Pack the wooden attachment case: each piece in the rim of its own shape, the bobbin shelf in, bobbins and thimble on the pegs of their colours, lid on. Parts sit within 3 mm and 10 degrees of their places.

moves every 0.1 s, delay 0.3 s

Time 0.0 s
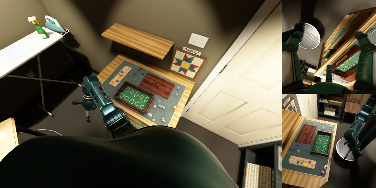C558 R425681331500600500542500591148t500416653i573542653m427542653e471624294

hold
Rt500506500i495497500m505497500
R499500501t500512500i490494500m510494500
R499501502501501501500t500511500i490494500m510494500
R499501503502503501500t500508500i491495500m509495500
R501502504501504501500t500506500i491495500m509495500
R503503504501504501500t500505500i491495500m509495500
R507504503500504500500t500506500i491495500m509495500
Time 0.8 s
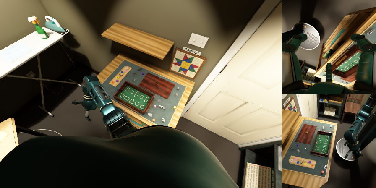C558 R424682332499600501543499590127t500428653i562536653m438536653e471624294

R510504502500504499500t500507500i491495500m509495500
R513505502500505499500t500508500i490494500m510494500
R515506502499506499500t500508500i490494500m510494500
R516506502499508499500t500508500i490494500m510494500
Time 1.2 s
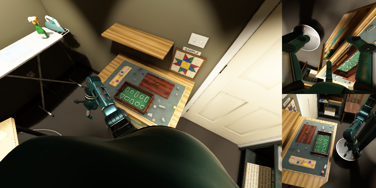C558 R426683333499600502549499587106t500435653i551530653m449530653e473625293

R516507504500509499500t500508500i490494500m510494500
R516508504500509499500t500508500i489494500m511494500
R516507504500510500500t500510500i489494500m511494500
R516507504501510500500t500512500i489493500m511493500
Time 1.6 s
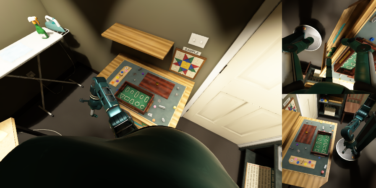C558 R433686334501600501558499582080t500446653i539523653m461523653e477627292

R516507504501510500500t500512500i489493500m511493500
R516507503501509500500t500513499i488493499m512493499
R516507502500509500500t500513499i493496499m506497499
R515506502500510500500t500513500i495497500m505497500
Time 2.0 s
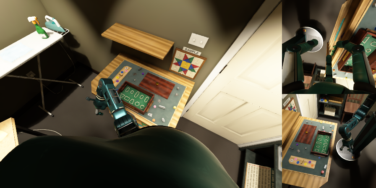C558 R440689336501600501569498572051t500459653i526515653m474515653e482631290

R515506502500510499500t500512500i497498500m504498500
R515506501500510499500t500501499i498499499m502499499
R516506501500510500500t500508497i487492494m513492494
R515506501500510500500t500503500i499499500m501499500
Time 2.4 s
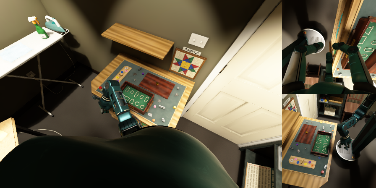C558 R446692337501600501579498562026t500475653i517510653m482510653e486633288

R515506500500509500500t500502501
R515505500500509500500t500498501i503502502m497502502
R515505500501510500500t500507497i491495495m509495495
R515505499500510500500t500502501i502501501m498501501
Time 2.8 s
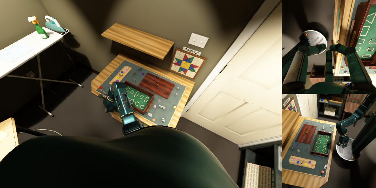C558 R453694338502600501587498549012t500482651i511506651m489506651e490636285

R515505498500510501500t500503499i497498498m503498498
R514504498500510501500t500498502i506503503m494503503
R514504498500509500500
R513504499500509500500
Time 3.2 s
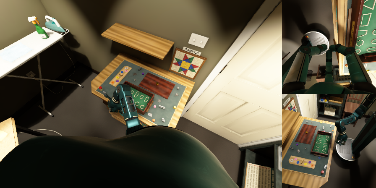C558 R460697338502600500593498536010t500484652i510506651m490506651e494638281

R513504498500509500500
R511503498500508500500
R510502498500507500500
R508502498500505501500
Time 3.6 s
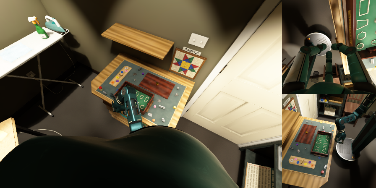C558 R465698337501600500598499522016t500483653i514508652m486508652e497640277

R506502498500504501500
R504501499500503500500
R503501500500502500500
hold
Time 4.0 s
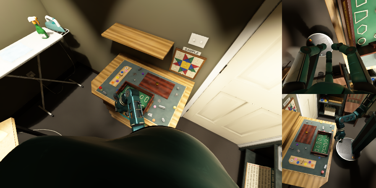C558 R469699336500600500599500513017t500483653i514508652m486508652e499641274

R500500499500501500500
hold
R500500500
hold
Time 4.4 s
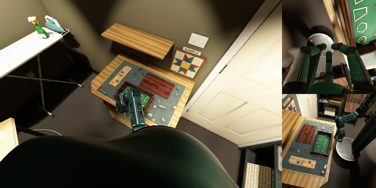C558 R470700336500600500599500510017t500483653i514508652m486508652e500642273

hold
R501500500
R504500500
R509500501500499500500
R522500502500497501500
R536500503501496503500
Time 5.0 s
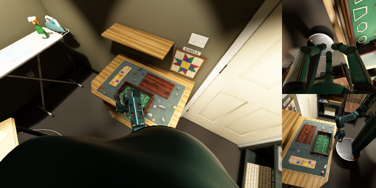C558 R471700336500600500600500510017t500483653i514508652m486508652e500642272

R549500504502496504500
R557500505502495504500
R560500506502494504500
R559501506502494503500
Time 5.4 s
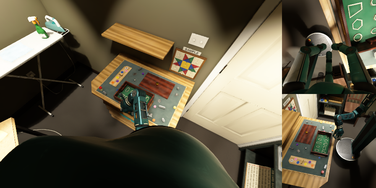C558 R480700337498600501599502513017t500483653i514508652m486508652e503642273

R551507505501496502500
R540515504501497502500
R524527503500497501500
R512535501
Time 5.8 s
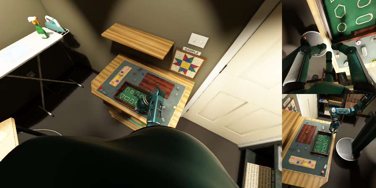C558 R504700339491599504597508521017t500483653i514508652m486508653e512640277

R504530500
R501518500
R500508501
hold
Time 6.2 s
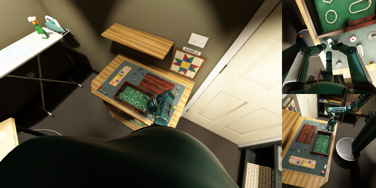C558 R516711340488599504596511525017t500483653i514508652m486508653e518637283

R500500500
hold
hold
hold
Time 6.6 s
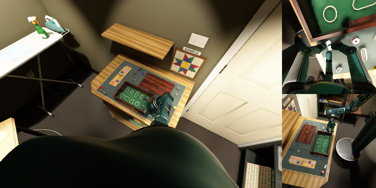C558 R517716340488599504596510525017t500483653i514508652m486508653e519636285

R500502500499500500500
R500505500
R500507500
R500509499500499500500
R500508500
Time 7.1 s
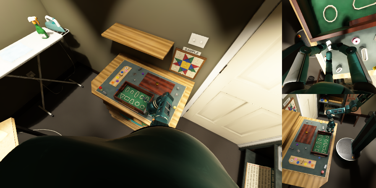C558 R516716340489599503596510525017t500483653i514508652m486508653e519635286

R500505500
hold
hold
hold
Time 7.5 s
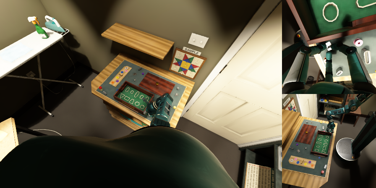C558 R516720340488599503596510526017t500483653i514508652m486508653e520634288

R500500500
Rt500503500i498499500m503499500
Rt500506500i496497500m504497500
R500501500m505497500
R500500500t500506500i495497500m505497500
Rt500502499i497499499m503498499
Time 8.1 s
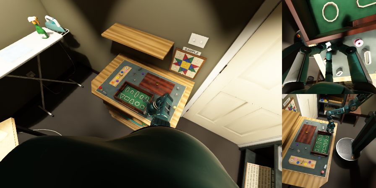C558 R516720340488599503596510526016t500484653i514508653m486508653e520634288

R500499500t500505497i494496496m507496496
Rt500507495i491495494m509495493
R500497501i493496495m508495494
R500495500
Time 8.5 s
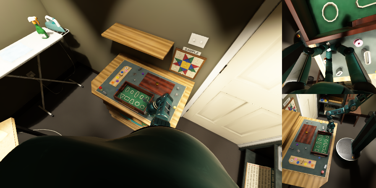C558 R517720340489599503596510526009t500488654i511507654m489506654e520634288

R500496500i495497497m508495496
R500497500m508495496
hold
hold
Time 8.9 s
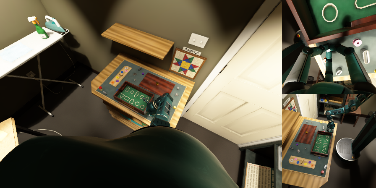C558 R516719340488599503596510526006t500489652i509505651m490506652e520634288

hold
R500495501500502500500
R500488501499504500500
R500474502498508499500
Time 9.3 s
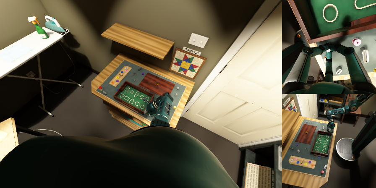C558 R516718340488599503596510526006t500489652i509505651m490506652e519634287

R500460504498513498500
R500453506498519497500
R500455507497523496500i496497498m508494495
R500467508497524496500m508494495
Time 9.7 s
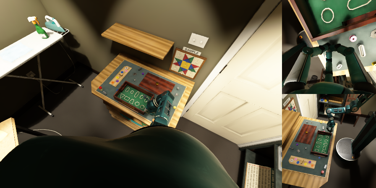C558 R517710341490599502598510516006t500489652i509505651m490506652e518636284

R500481508498524497500m507494495
R500492508498521497500m507494496
R500498506499517497500m507494496
R500500503500511498500m507494496
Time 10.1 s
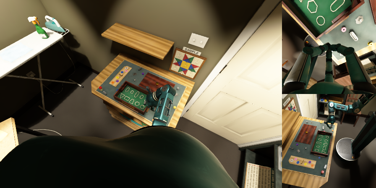C558 R517693345496600501599504483006t500489652i509505651m490506652e516639279

R500500501500505499500m507493495
Rm507493495
Rm507493495
Rm507493496
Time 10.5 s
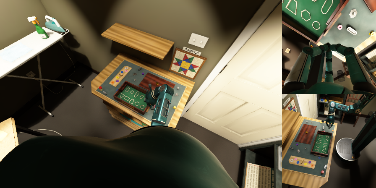C558 R517692346499600500593500462006t500489652i509505651m490506652e514640277

Rm507493496
Rm507493496
Rm507493495 B500500505
Ri496497498m507493495 B500500513
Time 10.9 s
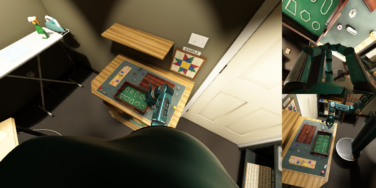C558 R517692347500600500592500462006t500489652i509505651m490506652e514640277

Rm507493495 B500500524
Rm507493495 B500500534
Ri496497498m507493495 B500500543
R499500500m507493495 B500500551
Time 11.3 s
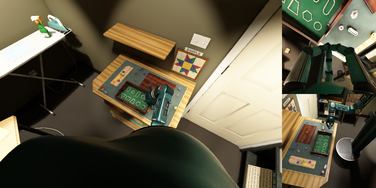C558 R517692347500600500592500462006t500489652i510506651m490506652e514640277

R499500500i496497498m507493495 B500500558
Ri496497498m507493495 B500500564
Ri496497498m507493495 B500500570
R499500500i496497498m507493495 B500500575
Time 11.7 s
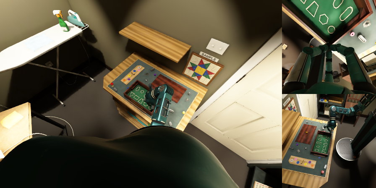C558 R517692347500600500592500462006t500489652i510506652m490506652e515640277

Ri496497498m507493495 B500500578
Ri497497498m507493495 B500500579
Rm507492495 B500500581
Rm507492495 B500500581
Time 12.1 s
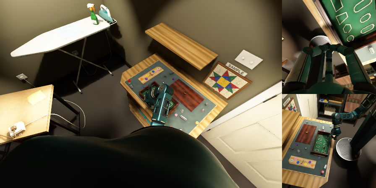C558 R517692347500600500592500462006t500489652i510506652m490506652e515640277

Rm507492495 B500500580
Rm507492495 B500500577
Rm507492496 B500500573
Rm507492496 B500500568
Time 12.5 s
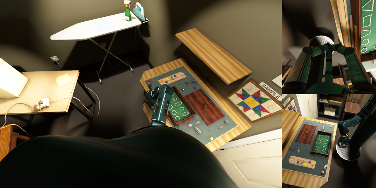C558 R517692347500600500592500462006t500489652i510506652m490506652e515640276

Rt499507497m507492495 B500500562
Rm507492495 B500500555
R501500500i497498499m507492495 B500500548
Rm507492495 B500500540
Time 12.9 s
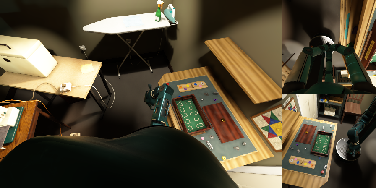C558 R517692347500600500592500462006t500489652i510506652m490506652e515640277

Rm507492495 B500500531
R501499500i497497498m507492495 B500500520
Ri497497498m507492495 B500500510
R501500500500501500500m507492495 B503500503
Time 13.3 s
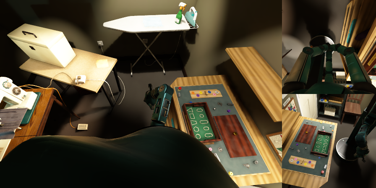C558 R517692347500600500592500462006t500489652i510506652m490506652e515640277

R501500500i497498498m507492495 B514500500
Ri497498498m507492495 B528500500
Rt499507497i497497499m507492495 B541500500
Rt499507497i497497499m507492495 B551500500
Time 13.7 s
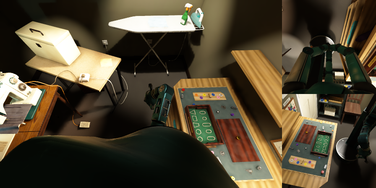C558 R517692347500600500592500461006t500489652i510506652m490506652e514640277

Ri497497498m507492495 B558500500
Ri497497498m507492495 B560500500
Ri497497498m507492495 B559500500
Ri498497498m507492495 B552500501
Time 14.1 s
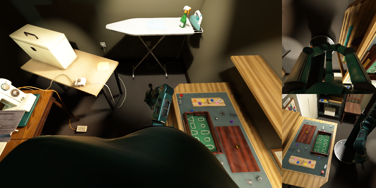C558 R517692347500600500592500461006t500489652i510506652m490506652e513640274

Ri498497498m507492495 B542500501
Rt499507496i498497498m507492495 B530500500
Rt499507496i498497499m507492495 B516500500
Ri498497499m507492495 B505500496
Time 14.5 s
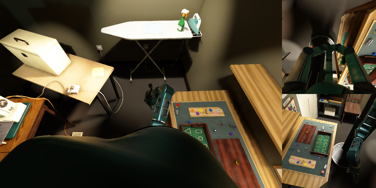C558 R517692346500600500592500461006t500489652i510506652m490506652e512640274

Rt499507497i498497499m507492495 B499500485
Rt499507497i497497499m507492495 B499500469
R501500499t499507497i497497499m507492495 B500500455
R503501501i498497498m507492495 B500500443
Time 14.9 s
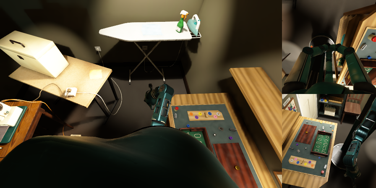C558 R517692346500600500592500461006t500489652i510506652m490506652e514640277

Ri498497498m507492495 B500500434
R501500500i498497498m507492495 B500500430
Rt499507497i498497499m507492496 B500500428
Rt499507497i498497499m507492495 B500500430
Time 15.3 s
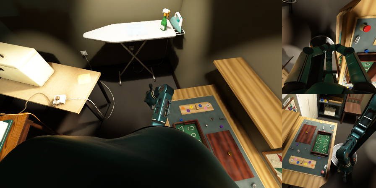C558 R517692346500600500592500461006t500489652i510506652m490506652e513640277

Rt499507497i498497499m507492495 B500500434
Ri498497499m507492495 B500500443
Rt499507496i498497498m507492495 B500500455
Rt499507496i498497498m507492495 B500500468
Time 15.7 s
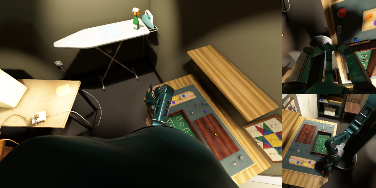C558 R518692347500600500592500461006t500489652i510506652m490506652e513640278

R499500500t499507496i498497498m507492495 B500500482
Rt499507497i498497499m507492495
R498499500t499507497i498497499m507492495
Rt499507497i498497499m507492495
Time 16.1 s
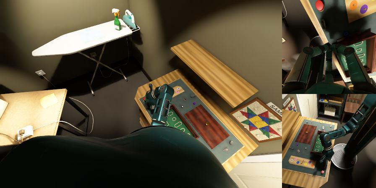C558 R517692346500600500592500461006t500489652i510506652m490506652e514640277

Rt499507497i498497499m507492495
Rt499507497i498497499m507492495
Ri498497499m507492495
Rt499507496i498497498m507492495
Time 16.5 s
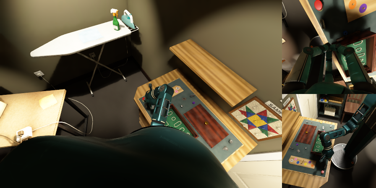C558 R517692347500600500592500461006t500489652i510506652m490506652e514640277

R500500500t499507496i498497498m507492495
Ri498497499m507492495
Rt499507497i498497499m507492495
R501500499500501500500t499507497i498497499m507492495
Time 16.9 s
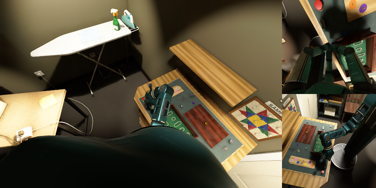C558 R517692347500600500592500461006t500489652i510506652m490506652e514640277

R502500497500503500500t499507497i498497499m507492495
R507500492501509500500t499507497i498497499m507492495
R514500486501518500500t499507497i498497499m507492495
R521500478501527501500t499507496i498497498m507492495
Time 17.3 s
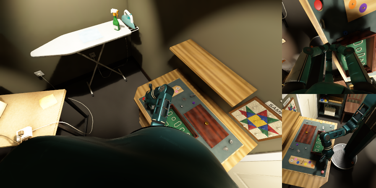C558 R517692346500600500592500460006t500489652i510506652m490506652e514640277

R527500473502533501500t499507496i498497498m507492495
R530500470502537501500t499507496i498497498m507492495
R530500469502540501500t499507497i498497499m507492495
R530500469502541501500t499507497i498497499m507492495
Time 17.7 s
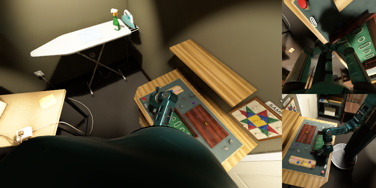C558 R525692339499600502575502434006t500489652i510506652m490506652e513643268

R530500469502541502500t499507497i498497499m507492495
R530502470502542502500t499507497i498497499m507492495
R530504470501541502500t499507497i498497499m507492495
R528514472501538502500t499507497i498497499m507492495
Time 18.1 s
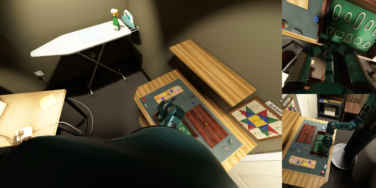C558 R538692326498600506524506403006t500489652i510506652m490506652e508645253

R523529477501532502500t499507496i498497498m507492495
R516542484500523502500t499507496i498497498m507492495
R509548491500513501500t499507496i498497498m507492495
R504541496500506499500t499507497i498497499m507492495
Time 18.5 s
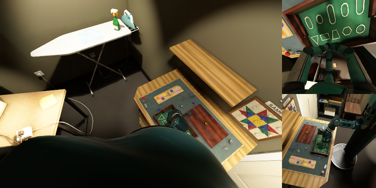C558 R550696314498600510466508406006t500489652i510506652m490506652e502646244

R501525499t499507497i498497499m507492495
R500512500t499507497i498497499m507492495
Rt499507497i498497499m507492495
R500501500t499507497i498497499m507492495
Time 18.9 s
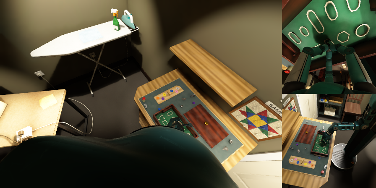C558 R554714310498599510450508414006t500489652i510506652m490506652e500645243

Rt499507497i498497499m507492495
Rt499507496i498497498m507492495
Rt499507496i498497498m507492495
Rt499507496i498497498m507492495
Rt499507497i498497499m507492495
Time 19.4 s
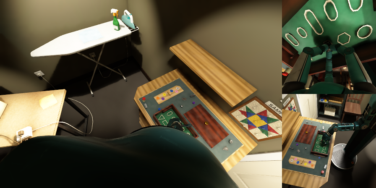C558 R554716311499599510450508414006t500489652i510506652m490506652e501645243

Rt499507497i498497499m507492495
Rt499507497i498497499m507492495
Rt499507497i498497499m507492495
Rt499507497i498497499m507492495
